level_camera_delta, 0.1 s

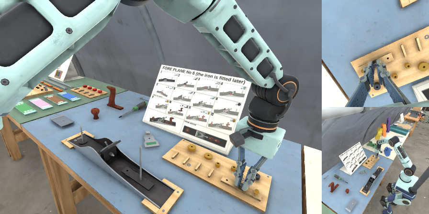R 250 383 366, 0 100 1, -69 -1 72, 9. Base. Camera 423, 2 41 91, 100 -4 0

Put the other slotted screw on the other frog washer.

R497466504500499499491 B500500500
